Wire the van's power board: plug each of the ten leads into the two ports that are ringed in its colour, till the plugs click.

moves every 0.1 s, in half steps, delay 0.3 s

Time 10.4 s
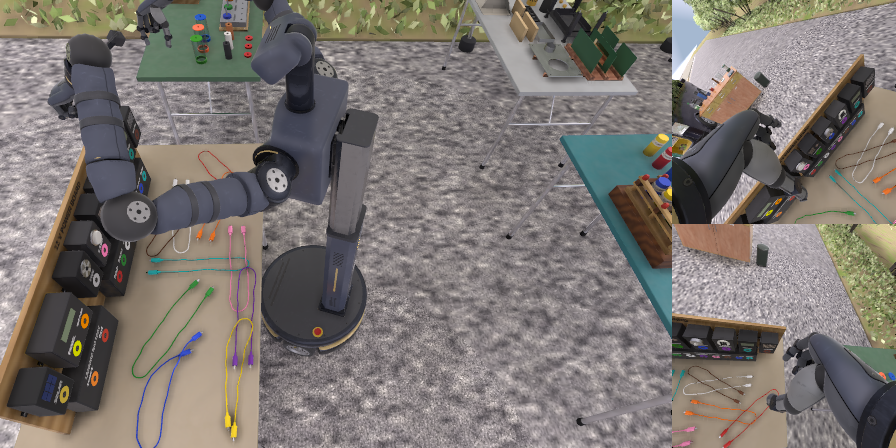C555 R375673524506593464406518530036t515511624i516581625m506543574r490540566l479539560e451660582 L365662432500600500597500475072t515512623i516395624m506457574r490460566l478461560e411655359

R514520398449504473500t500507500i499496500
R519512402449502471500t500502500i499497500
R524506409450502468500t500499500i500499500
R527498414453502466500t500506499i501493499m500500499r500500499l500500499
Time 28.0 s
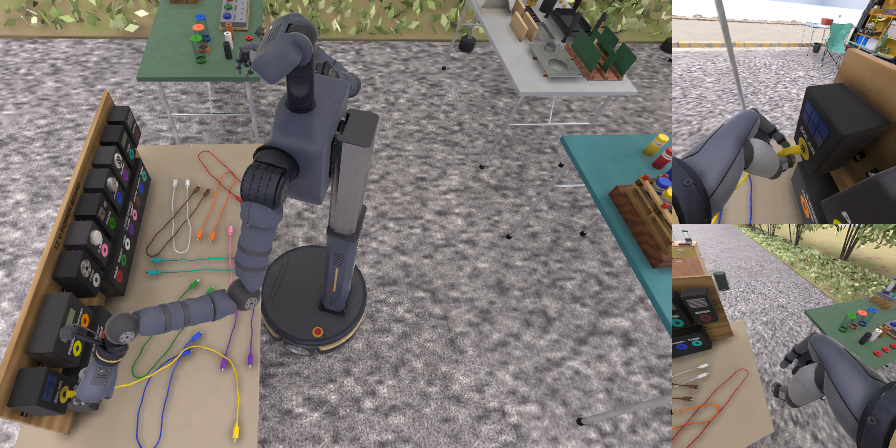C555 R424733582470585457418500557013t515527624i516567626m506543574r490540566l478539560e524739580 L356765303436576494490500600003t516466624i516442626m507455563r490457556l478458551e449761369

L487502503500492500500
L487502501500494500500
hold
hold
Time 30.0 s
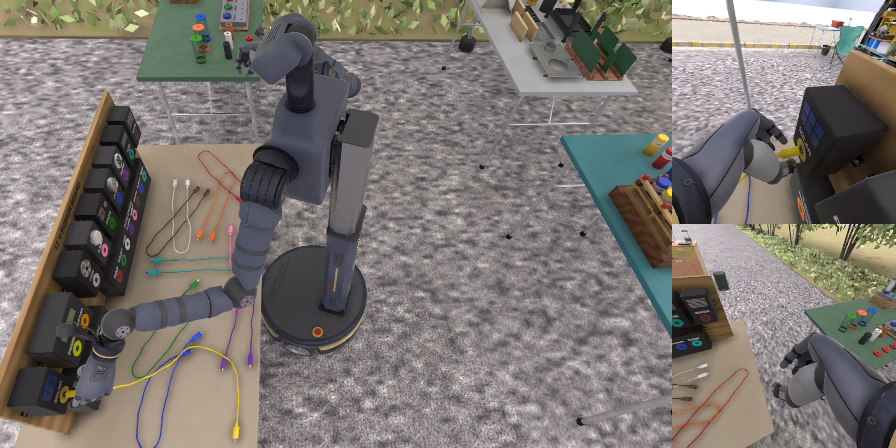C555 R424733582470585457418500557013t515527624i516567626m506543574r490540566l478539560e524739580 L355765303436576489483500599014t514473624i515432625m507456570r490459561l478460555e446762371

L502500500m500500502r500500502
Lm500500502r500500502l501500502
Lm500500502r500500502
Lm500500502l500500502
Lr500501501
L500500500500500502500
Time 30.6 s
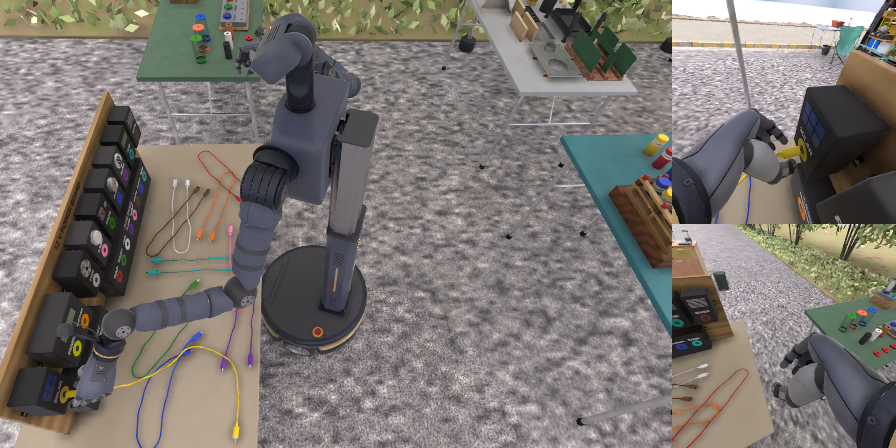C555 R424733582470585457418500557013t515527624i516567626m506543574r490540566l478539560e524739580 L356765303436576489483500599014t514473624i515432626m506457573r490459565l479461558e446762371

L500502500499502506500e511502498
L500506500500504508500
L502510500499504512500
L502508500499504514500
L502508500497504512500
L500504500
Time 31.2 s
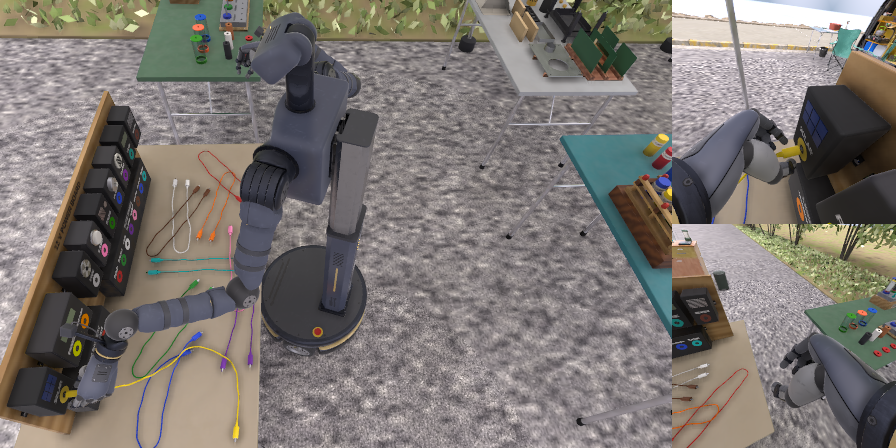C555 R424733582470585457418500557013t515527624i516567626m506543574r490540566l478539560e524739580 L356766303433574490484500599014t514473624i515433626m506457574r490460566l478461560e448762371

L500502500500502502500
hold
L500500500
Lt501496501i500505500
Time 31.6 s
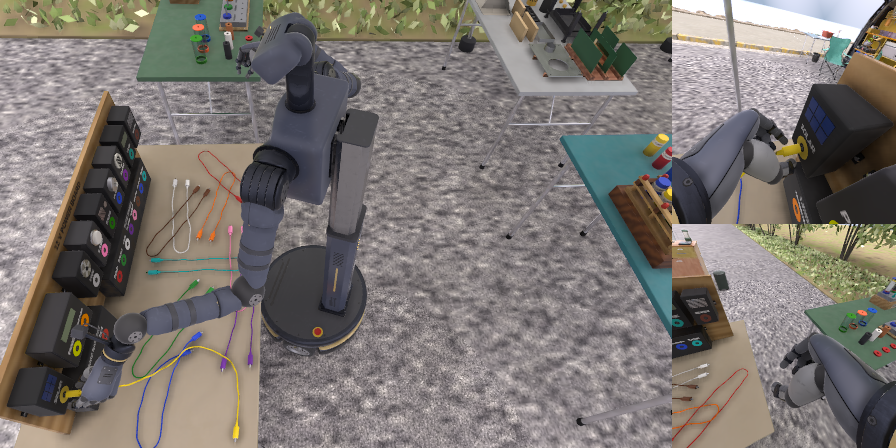C555 R424733582470585457418500557013t515527624i516567626m506543574r490540566l478539560e524739580 L356767303428569490487500599014t514473624i515433626m506457574r490460566l478461560e451764373

hold
Lt501496500i500506500
Lt500494500i500506500
Li500506500
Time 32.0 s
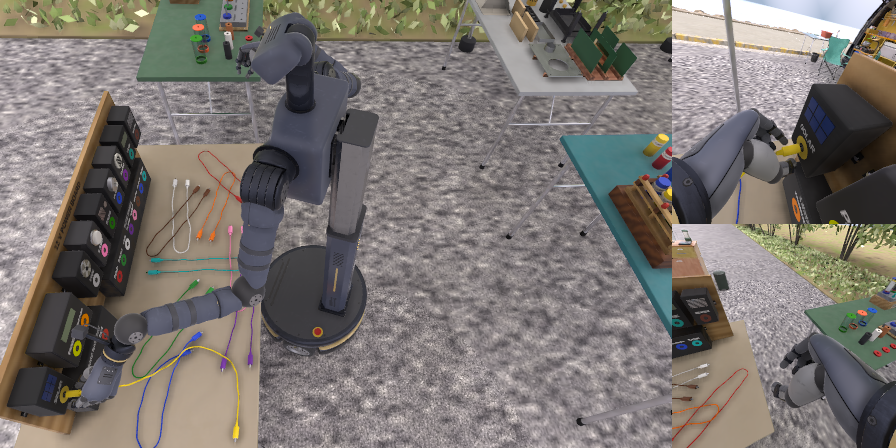C555 R424733582470585457418500557013t515527624i516567626m506543574r490540566l478539560e524739580 L356767303428568491487500599013t514473624i515433626m506457574r490460566l478461560e451764373

Lt500496500i501506500
Lt501496498i501505498
Lt501490497i502511496m500500498r500500498l501500498
Lt502484494i503517493m500500497r500500497
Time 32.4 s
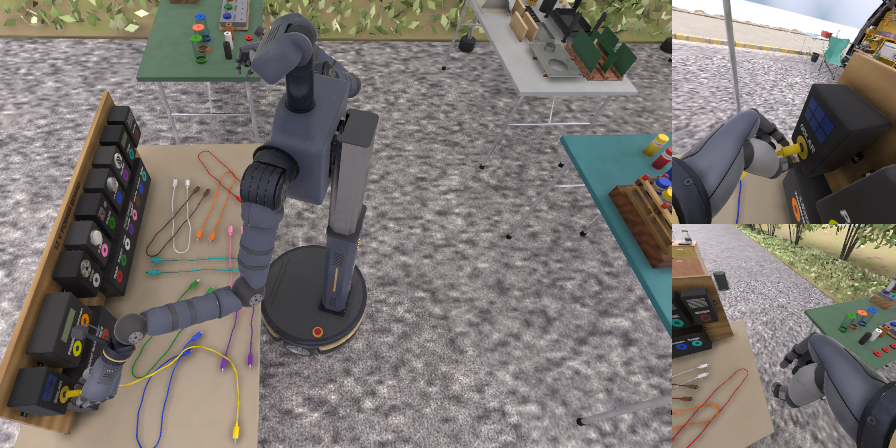C555 R424733582470585457418500557013t515527624i516567626m506543574r490540566l478539560e524739580 L356767303428568491487500599004t515467625i515440626m506457574r490460566l478461560e451764373

Lt502483494l501500497
Lt502482494i503517494m500500497r500500497l501500497
Lm500500497r500500497
Lm500500497l500500498
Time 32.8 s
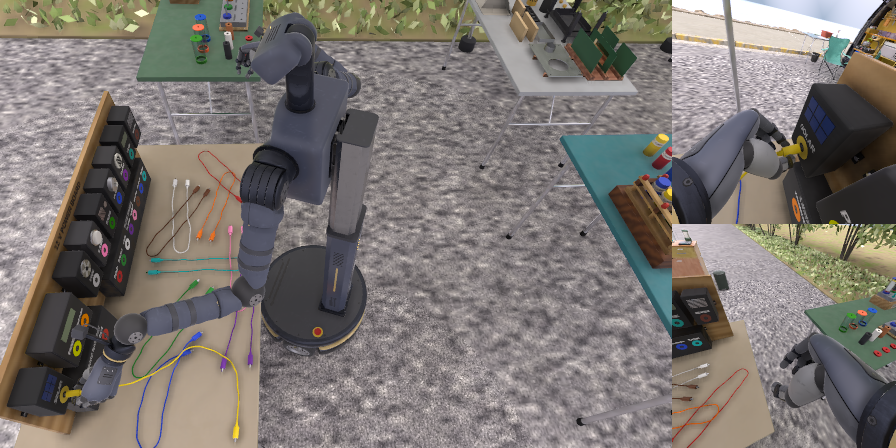C555 R423733582470585457418500557013t515527624i516567626m506543574r490540566l478539560e524739580 L356767303428568491487500599003t515467624i516442625m506456573r490460564l479461558e451764373

Lm500500497r500500497l500500498
hold
Li502518493m500500497r500499497l500499498
hold
L498500501m500500497r500499498l500499498
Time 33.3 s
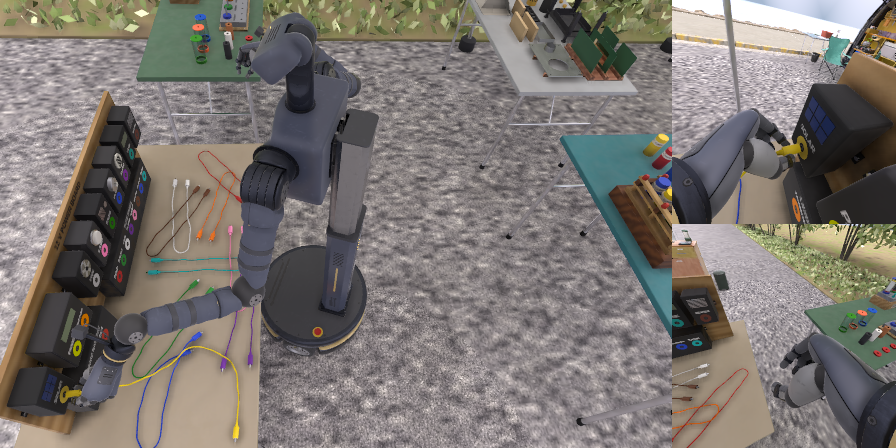C555 R424733582470585457418500557013t515527624i516567626m506543574r490540566l478539560e524739580 L356767303428568491487500599002t515466624i516441626m506456568r490460560l479461554e451764373

hold
hold
L496498501500496500500t502480492i504521491m500499498r500499499l500499499
L494496501500494500500t504472488i506529486m500499499
L492496500500494500500t504471487i506530485r500498499
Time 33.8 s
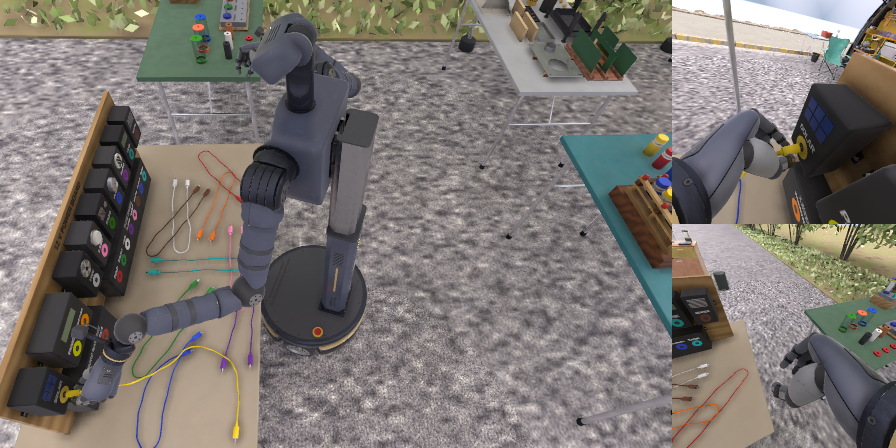C555 R424733582470585457418500557013t515527624i516567626m506543574r490540566l478539560e524739580 L355767303428568491487500599002t515466624i516441626m507456565r490459557l478459552e451764373

L491498502500492502500t505471487
L487500503500492502500
L485500503500492500500
hold
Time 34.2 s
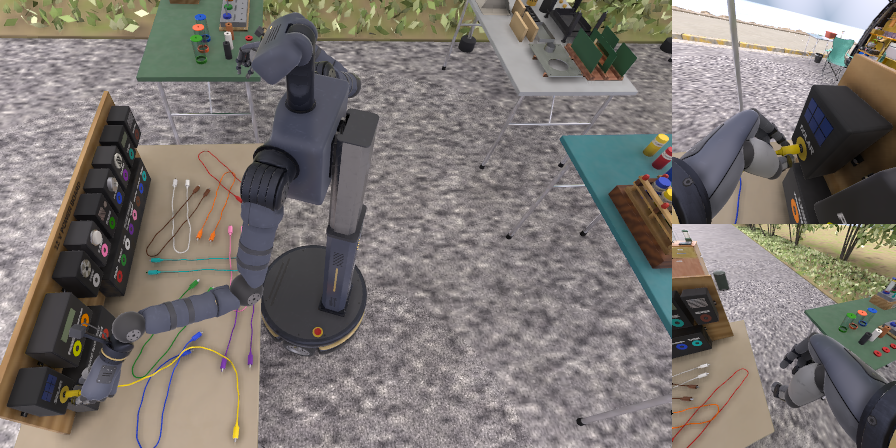C555 R424733582470585457418500557013t515527624i516567626m506543574r490540566l478539560e524739580 L355767303428569488484500599002t514465624i516442626m507455563r490458556l478458551e449764374

hold
hold
L487498503
hold
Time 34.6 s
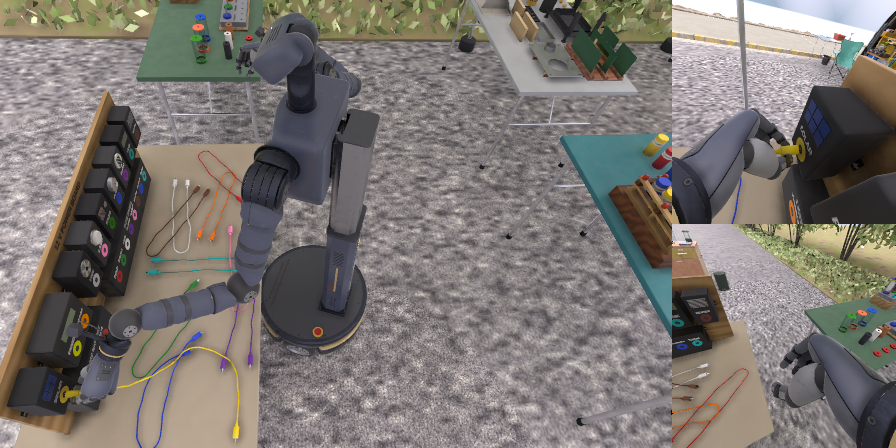C555 R424733582470585457418500557013t515527624i516567626m506543574r490540566l478539560e524739580 L355767303429569484478500598001t512464623i516441626m507455563r490457556l478458551e446764376

L487498501500500502500t508472488m500500499
L485500501500498502500
L484498500500496502500
L483498502500496500500t509472488
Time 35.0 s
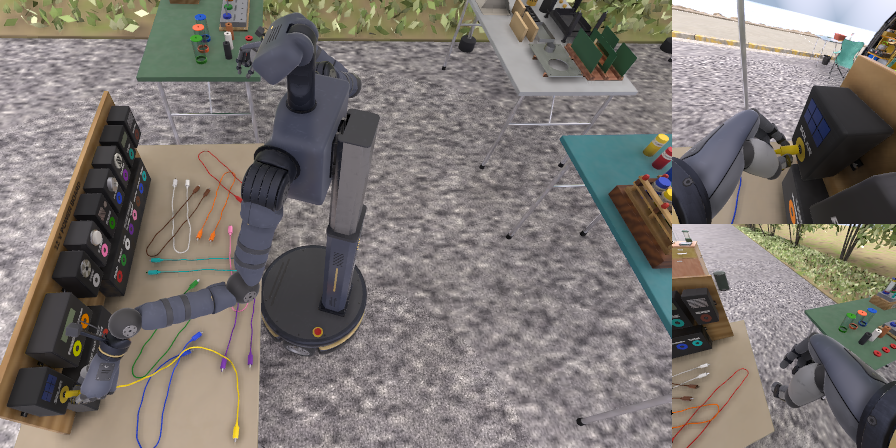C555 R424733582470585457418500557013t515527624i516567626m506543574r490540566l478539560e524739580 L355767303429569484478500598001t512464623i516441626m507455563r490457556l478458551e446764376

L481500502500496500500
hold
Lt511472488
hold
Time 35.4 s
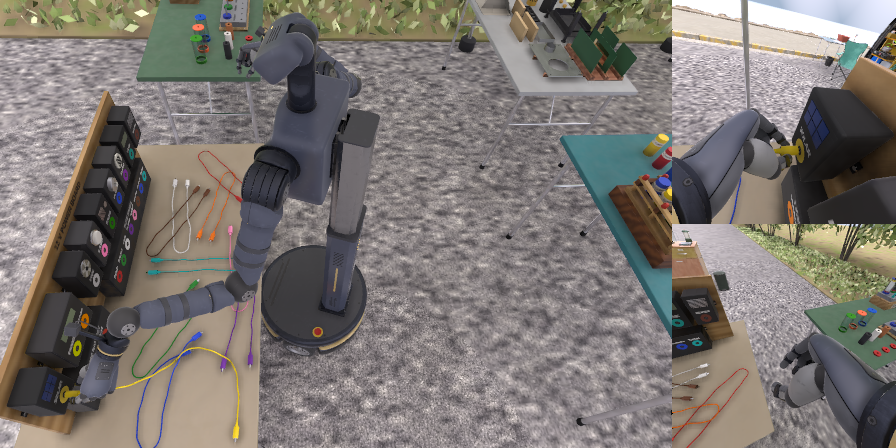C555 R424733582469585457418500557013t515527624i516567626m506543574r490540566l478539560e524739580 L354767303430569482475500597001t511464623i516441626m507455562r490457556l478458551e445764377

hold
L481498504500500502500t512472488
L478498505500496502500
L476498505t507472487
L481500504500498502500
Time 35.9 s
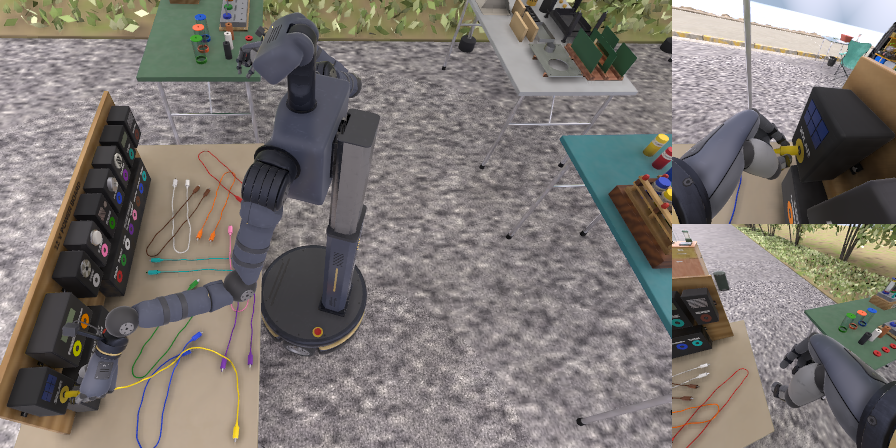C555 R424733582469585457418500557013t515527624i516567626m506543574r490540566l478539560e524739580 L354767303430569481474500597001t511464623i516441626m507455562r490457556l478458551e444764377

hold
L483500502500500502500
hold
Lt509474488i506532484
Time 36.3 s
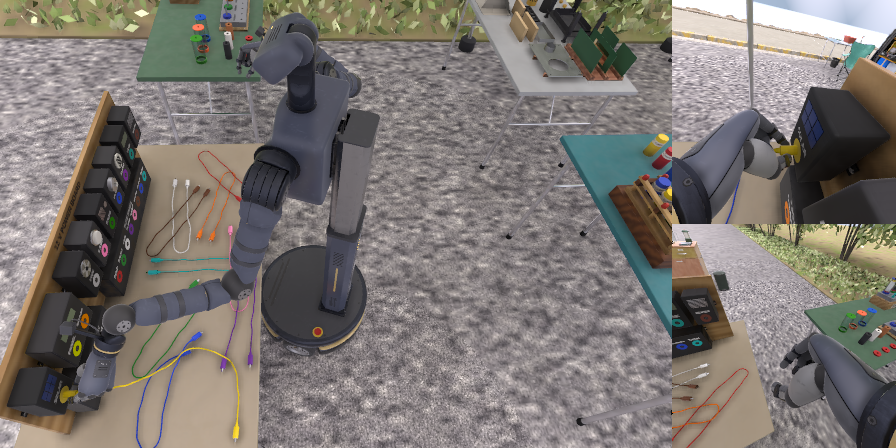C555 R424733582469585457418500557013t515527624i516567626m506543574r490540566l478539560e524739580 L353767303430569479471500596000t510463623i516440626m507455562r490457556l478458551e442764378

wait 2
L489500502
L494500501t507480492i504525489
L496498499500500500500t502493498i501509497
L498498500t499500500i499499500
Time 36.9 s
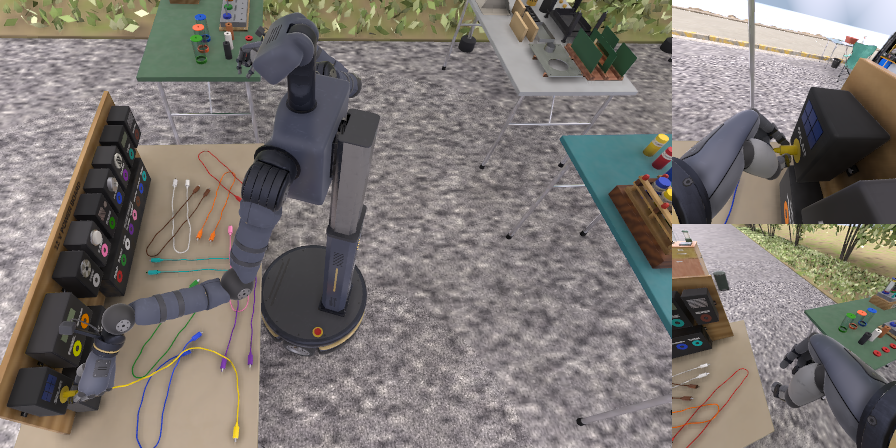C555 R424733582469585457418500557013t515527624i516567626m506543574r490540566l478539560e524739580 L353767303430569479470500595000t510463623i516440626m507455562r490457556l478458551e442764379

Lt499502500i499498500
Lt500503500i500498500
R498500500 L500500498t500504500i499497500
Lt502508501i499495499m500501505r500500503l500501504
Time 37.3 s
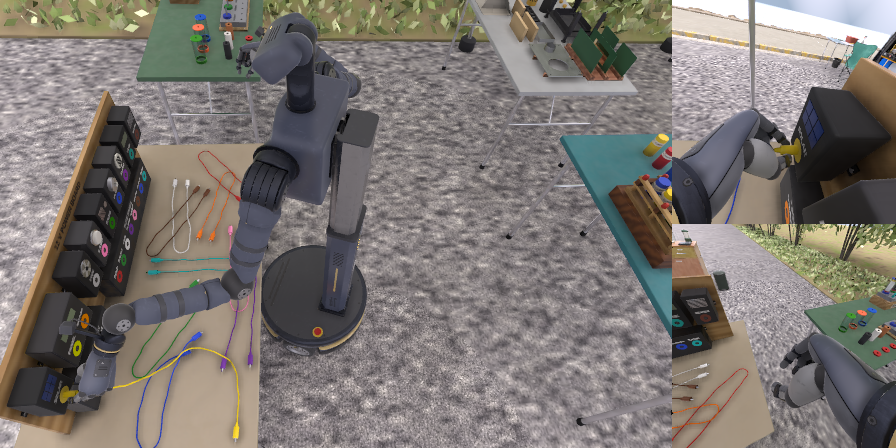C555 R424733582470585457418500557013t515527624i516567626m506543574r490540566l478539560e524739580 L353766303431569479470499595002t510464623i516439626m507455562r490457556l478458551e442764379

Lt503506501i499496499m500501504r500501504l500501503
L502498500t504505501i500498499m500501508r500502507l501502506
L508494502m500500504l500501503
L518488504r499500503l500500503e513504497
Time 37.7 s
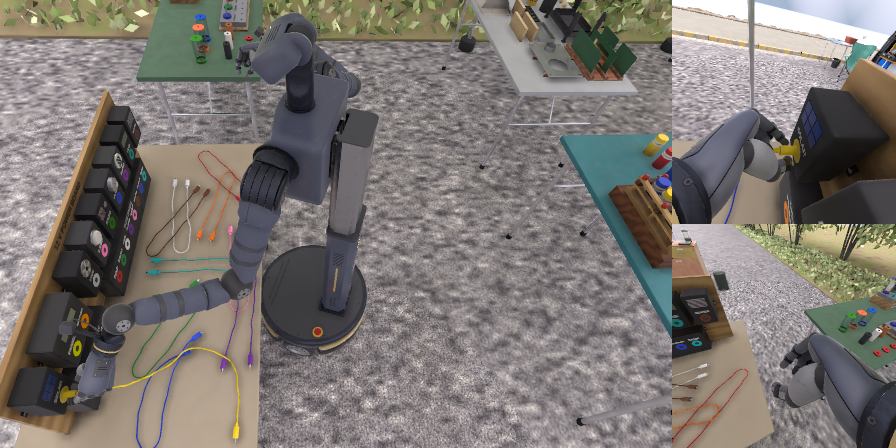C555 R423733582470585457418500557013t515527624i516567626m506543574r490540566l478539560e524739580 L353766303430569479470499596008t510468623i515435626m507455563r490457557l478459552e442764379

R502500500 L539476509500496500500i500501500m500500502r500500502l500500502e527508500
L562466515500490500500t501500500r500500502l501501502
L580468517500482500500m500500502l501501502
L588478517500474500500m499500502
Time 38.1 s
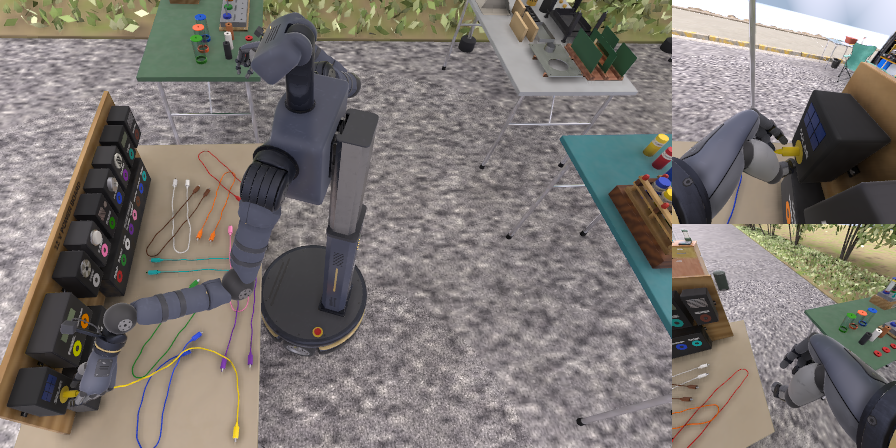C555 R423733582470585457418500557013t515527624i516567626m506543574r490540566l478539560e524739580 L355765303430569479470499595013t514473624i515432625m507456570r490459563l478460557e444765378

L589490515500468498500m499500502r500501501e527518535
L586500512500466498500m500500502e525516535
L582508509500466498500e524514537
L582516509500466498500e522514538
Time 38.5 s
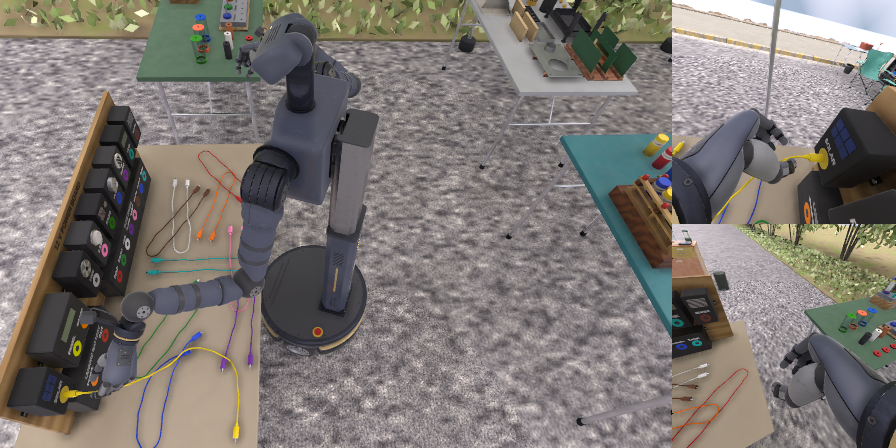C555 R424733582470585457418500557013t515527624i516567626m506543574r490540566l478539560e524739580 L371759306433568470459499591013t515473624i515433625m507457572r490459565l479461559e450768383

L581520507500466500500e521512540
L579524506500466500500e520510538
L577528506500464498500e518508535
L575532505500464498500
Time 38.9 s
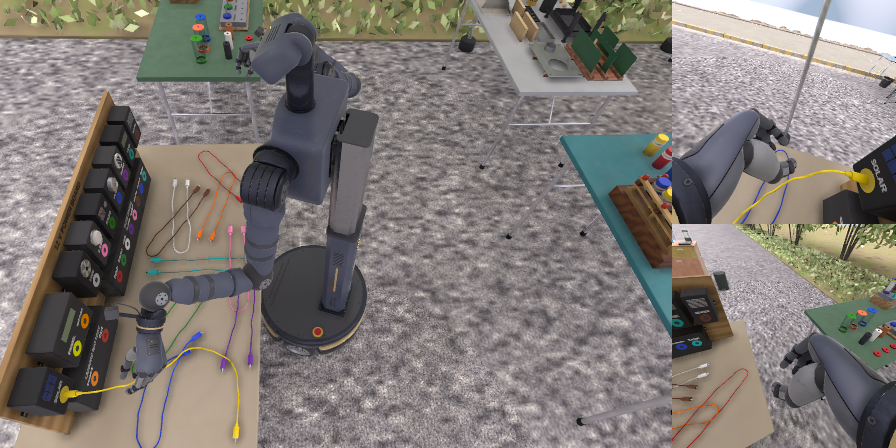C555 R423733582470585457418500557013t515527624i516567626m506543574r490540566l478539560e524739580 L389760308443569455438500579013t515473624i515433625m507457574r490460566l479461559e455771391

L573536503502466499500
L572538501502466500500
L570540498500466500500e513502524
L568544498500466498500e512502519
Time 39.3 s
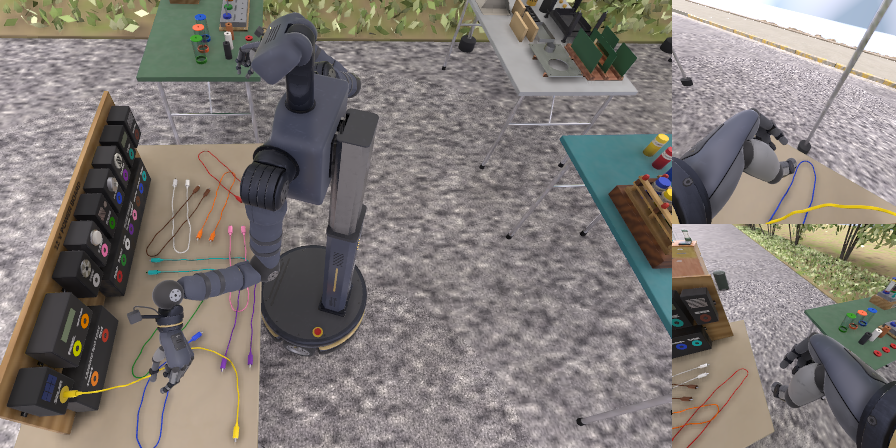C555 R424733582470585457418500557013t515527624i516567626m506543574r490540566l478539560e524739580 L406766309456569443420500560013t515473624i515433625m507457574r490460566l479461559e460773399

L567548495500466498500e506502518
L563550494502466500500e503500515
L562552492502466500500e498500508
L558556489500466498500e495500503
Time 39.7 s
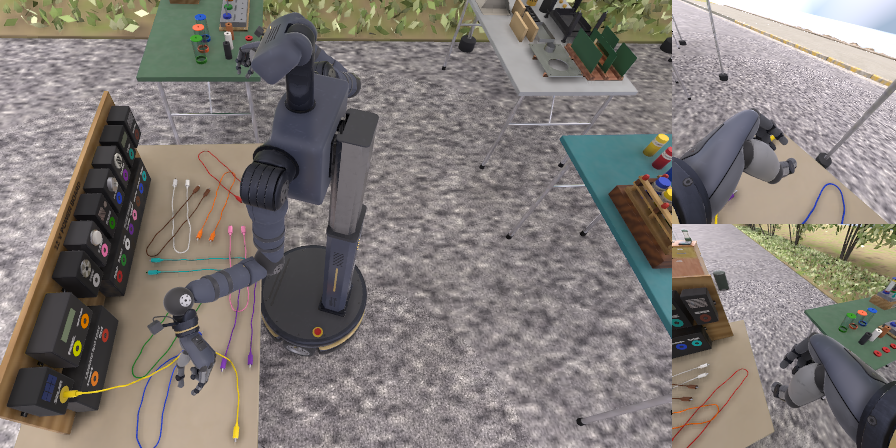C555 R424733582470585457418500557013t515527624i516567626m506543574r490540566l478539560e524739580 L422774309472570434408500539013t515473624i515433625m507457574r490460566l479461559e462774405

L553564484500468498500
L548566479500470500500
L540566477502476500500
L530562476502484500500
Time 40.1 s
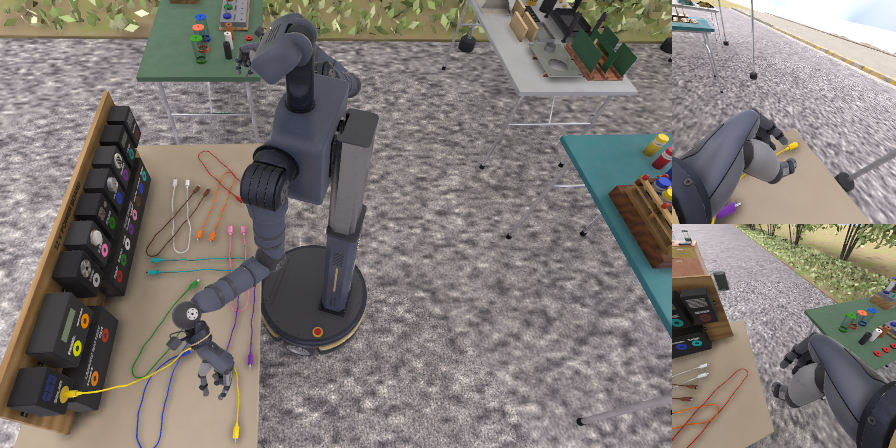C555 R424733582470585457418500557013t515527624i516567626m506543574r490540566l478539560e524739580 L434784308487570430402499518013t515473624i515433625m507457574r490460566l479461559e462774407

L517550479
L508536483500498500500
L503522488
L501510494
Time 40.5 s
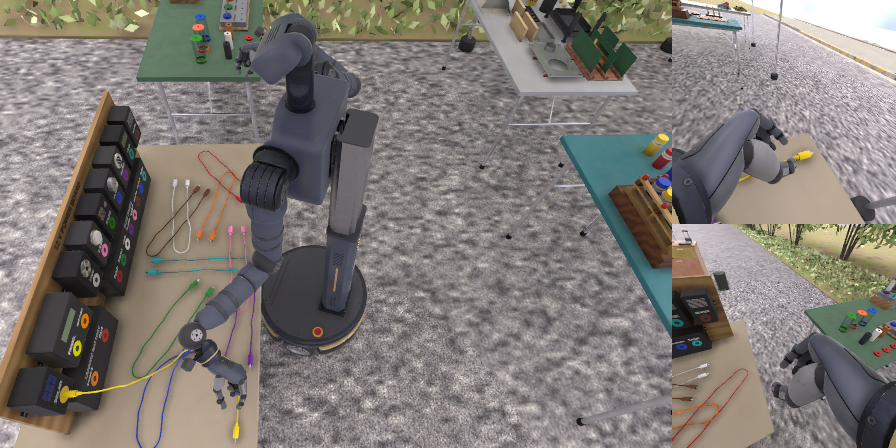C555 R423733582470585457418500557013t515527624i516567626m506543574r490540566l478539560e524739580 L445800303502571429400500497013t515473624i515433625m507457574r490460566l479461559e460774404

hold
L500500500
hold
hold
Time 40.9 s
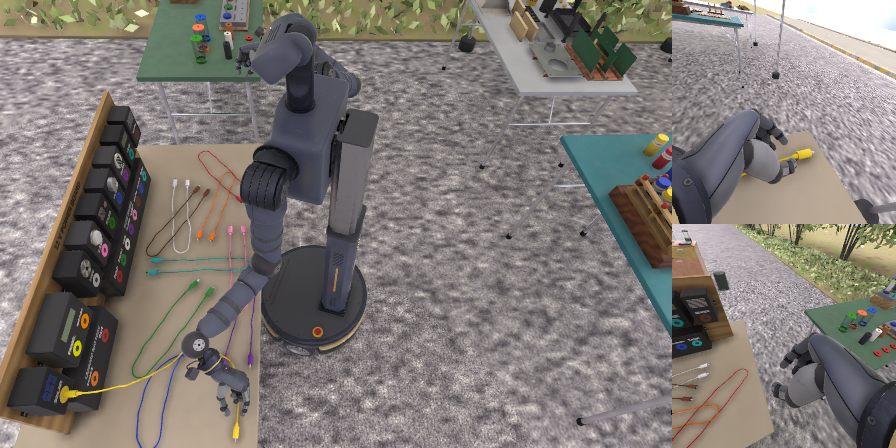C555 R424733582470585457418500557013t515527624i516567626m506543574r490540566l478539560e524739580 L446805300502571429400500496013t515473624i515433625m507457574r490460566l479461559e460774402

L499504485500498500500
L500510473500496500500
L501518463500494500500
L501526463500494500500
L501530471
L502530484
